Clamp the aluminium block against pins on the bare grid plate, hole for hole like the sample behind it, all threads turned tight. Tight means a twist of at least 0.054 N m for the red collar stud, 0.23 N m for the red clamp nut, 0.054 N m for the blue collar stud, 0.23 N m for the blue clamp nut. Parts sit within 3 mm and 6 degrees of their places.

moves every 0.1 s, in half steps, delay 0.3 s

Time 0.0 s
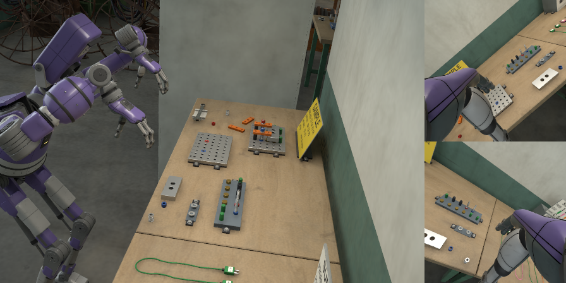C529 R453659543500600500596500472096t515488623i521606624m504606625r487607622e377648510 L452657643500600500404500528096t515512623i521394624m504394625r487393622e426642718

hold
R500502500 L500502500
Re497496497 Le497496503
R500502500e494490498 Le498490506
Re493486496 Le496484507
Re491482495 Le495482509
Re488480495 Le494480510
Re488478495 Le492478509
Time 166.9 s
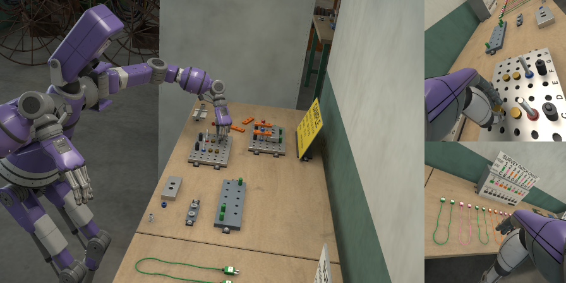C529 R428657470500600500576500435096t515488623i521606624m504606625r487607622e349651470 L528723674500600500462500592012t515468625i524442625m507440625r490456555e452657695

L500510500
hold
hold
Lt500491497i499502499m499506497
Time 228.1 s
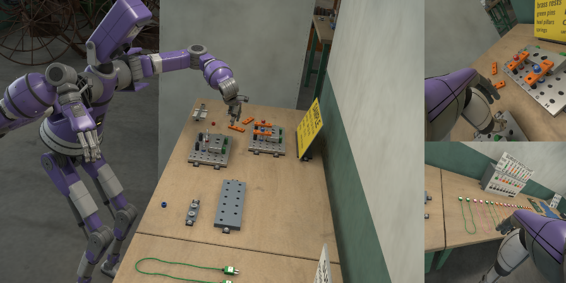C529 R423657520500600500563500422096t515488623i521606624m504606625r487607622e345651534 L544705683500600500469500405038t515480624i524427625m506427625r490460566e497645722

hold
hold
hold
L500486508
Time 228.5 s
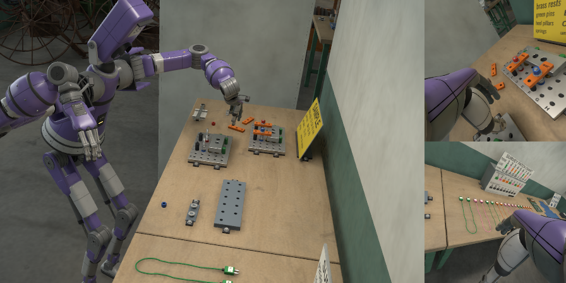C529 R423657521500600500563500422096t515488623i521606624m504606625r487607622e345651535 L545705683500600500468500405038t515480624i524427625m506427625r490460566e498645722

L501476520500502500500
L503498548500508500500
L504526571500510500500
L506540583500512500500
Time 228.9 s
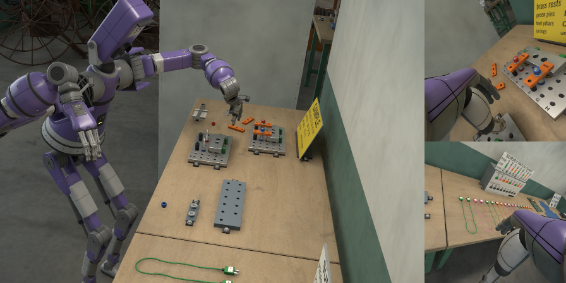C529 R423657521500600500563500422096t515488623i521606624m504606625r487607622e345651535 L545704684500600500468500405038t515480624i524427625m506427625r490460566e497645722

L506542583500512500500
L504544583500512500500
L504542583500512500500
L506544583500512500500
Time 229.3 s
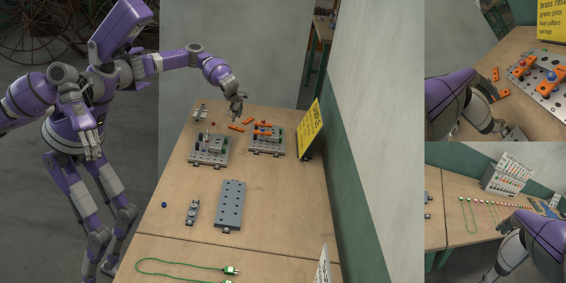C529 R423657521500600500563500422096t515488623i521606624m504606625r487607622e345651535 L546708700500600500461500408038t515480624i524427625m506427625r490460566e489649737

L506544575501512499500
L503544551
L500538524
L500524508500500500500
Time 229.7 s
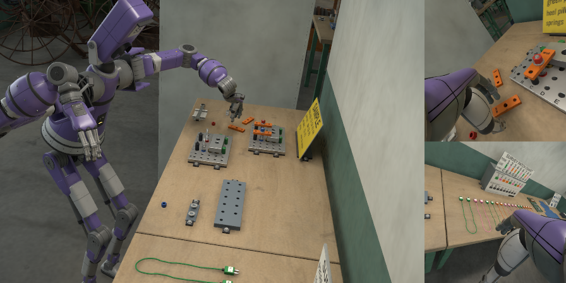C529 R423657521500600500563500422096t515488623i521606624m504606625r487607622e345651535 L547717715499600500453499412038t515480624i524427625m506427625r490460566e482653745

hold
hold
hold
hold
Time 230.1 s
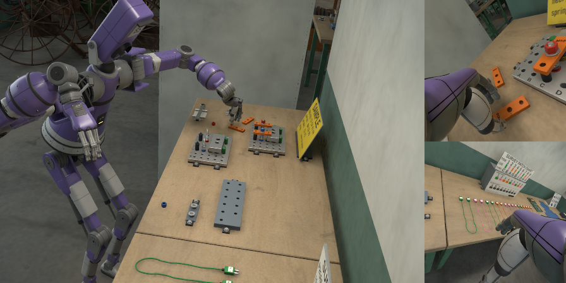C529 R423657520500600500563500422096t515488623i521606624m504606625r487607622e345651535 L547725723500600500451500413038t515480624i524427625m506427625r490460566e479655747

hold
L500500497
hold
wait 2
L510510498
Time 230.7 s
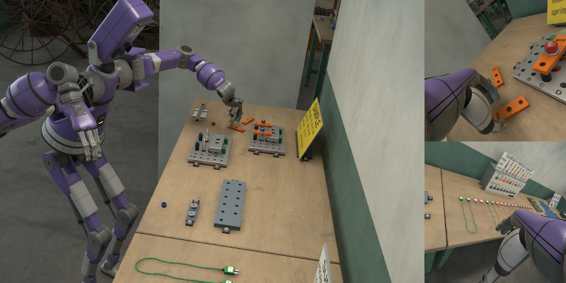C529 R423657521500600500563500422096t515488623i521606624m504606625r487607622e345651535 L547725722500600500451500413038t515480624i524427625m506427625r490460566e479655747

L518520495e520494483
L517526493
L514526496
L506524500
L501518499
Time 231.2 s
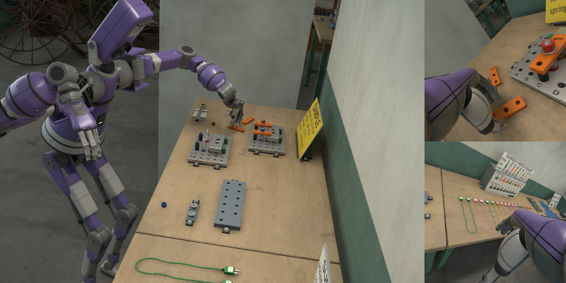C529 R423657521500600500563500422096t515488623i521606624m504606625r487607622e345651535 L549727722499600500451500413038t515480624i524427625m506427625r490460566e482654745

hold
hold
L500500500
hold
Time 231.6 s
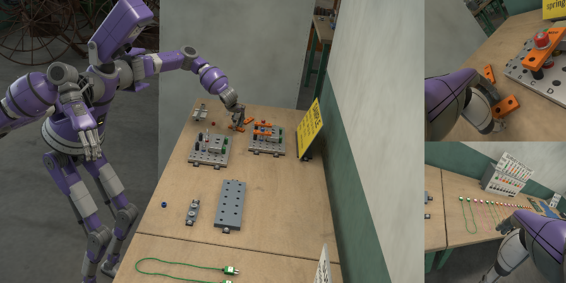C529 R423657521500600500563500422096t515488623i521606624m504606625r487607622e346651535 L551732721500600500451500413038t515480624i524427625m506427625r490460566e484655743

Lt500497500i500503500m500503500
Lt500495500i500505500m500505500
Li500505500
Lt500496500i500505500m500505500
Lt500496500i500505500m500505500
Lt500496500i500505500m500505500
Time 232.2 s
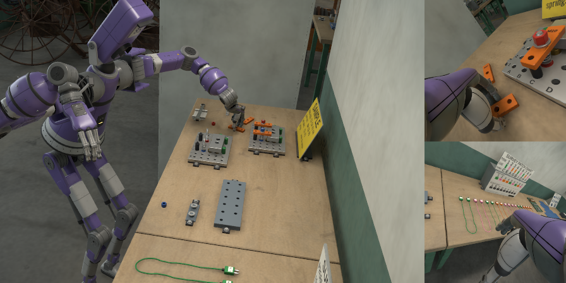C529 R423657521500600500563500422096t515488623i521606624m504606625r487607622e346651535 L551732721500600500451500413031t515477624i524431625m506430625r490460566e484655743

Lt500496500i500505500m500505500
Lt501495499i499502499m500502499
Lt501487496i499505498m500505497r500500497
Lt502479493i498508497m500508496
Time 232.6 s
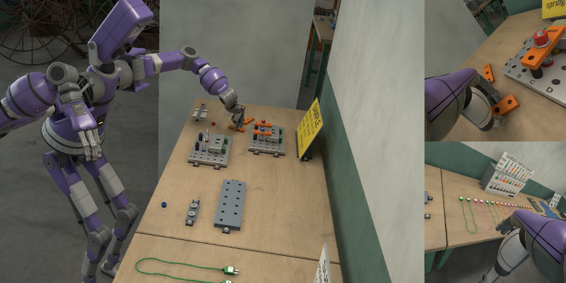C529 R423657521500600500563500422096t515488623i521606624m504606625r487607622e346651535 L551732721500600500451500413023t515474625i524435626m506435626r490460566e484655743

L500496500t502479493i499510497m500509496r500500497
L497474497i499511497m500510496r500500497
L495454490500504500500r500500497
L491458484500516500500i498511497r500500497
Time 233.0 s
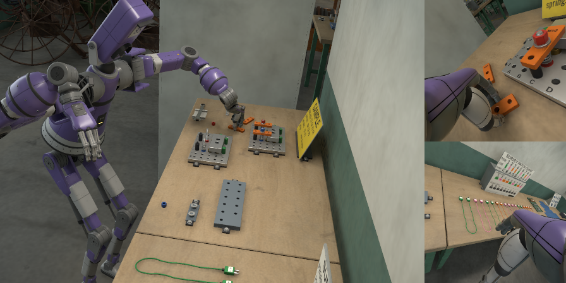C529 R423657521500600500563500422096t515488623i521606624m504606625r487607622e346651535 L551732721500600500451500413021t515472624i523436625m506436625r490460564e484655743

L489470479500528500500r500499497
L487480475500536500500
L486484471500538500500r500499497
L483488468500536500500
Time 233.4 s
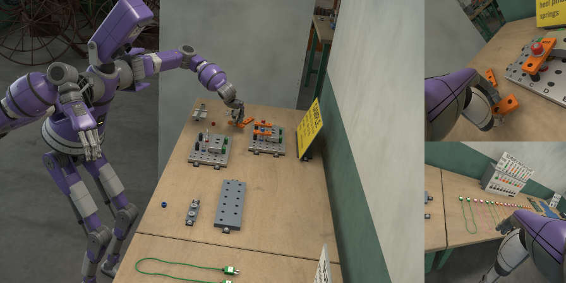C529 R423657521500600500563500422096t515488623i521606624m504606625r487607622e346651535 L549724718500600500441500419021t515472624i524436625m507436625r490460559e480654746

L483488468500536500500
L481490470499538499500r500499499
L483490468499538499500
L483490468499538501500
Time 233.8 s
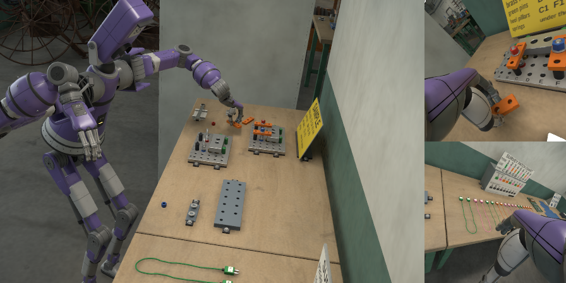C529 R423657521500600500563500422096t515488623i521606624m504606625r487607622e346651535 L546722712500600501423500436021t515472624i524436625m507436625r490459557e477655750

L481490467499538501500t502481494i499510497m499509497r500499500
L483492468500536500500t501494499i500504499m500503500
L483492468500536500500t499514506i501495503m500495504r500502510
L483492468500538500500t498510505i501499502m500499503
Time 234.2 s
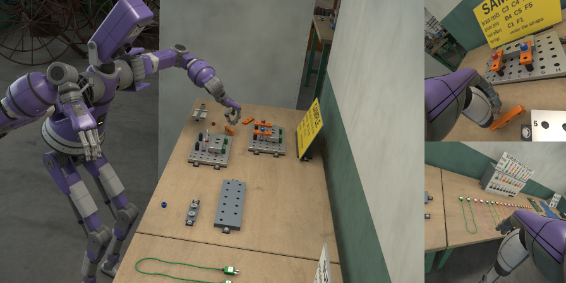C529 R423657521500600500563500422096t515488623i521606624m504606625r487607622e346651535 L542719705500600500408500461000t516455619i522445623m506445621r490458556e472655753

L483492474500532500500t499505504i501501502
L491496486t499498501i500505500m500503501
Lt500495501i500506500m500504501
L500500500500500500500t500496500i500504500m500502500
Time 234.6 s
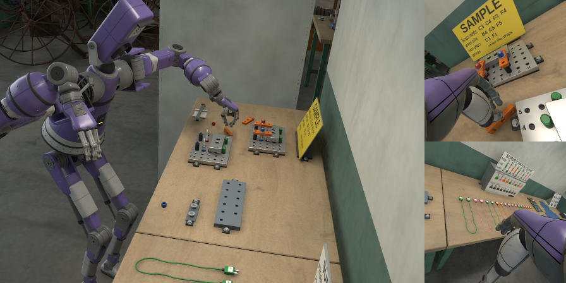C529 R423657521500600500563500422096t515488623i521606624m504606625r487607622e346651535 L538717698501600500400501491005t515464624i524443626m506444625r490460565e468656756

L502504504500496500500t500507500i500492500m500493500
L502508513500488500500t500514500i500485500m500486500
L502514515500484500500t500513500i500486500
L504516517500482500500
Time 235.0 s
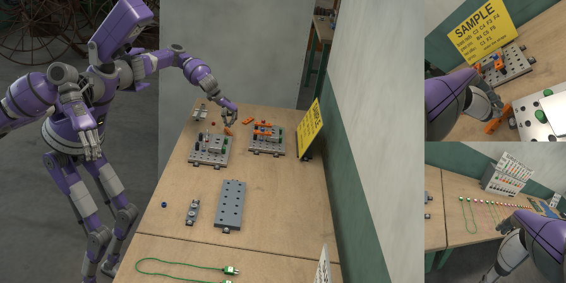C529 R423657521500600500563500422096t515488623i521606624m504606625r487607622e346651535 L538717698501600500400501491000t515461625i524447626m506445625r490460566e468656756

L502516518500482500500
L502516518500482500500
L502516518500482500500
L504516517500480500500
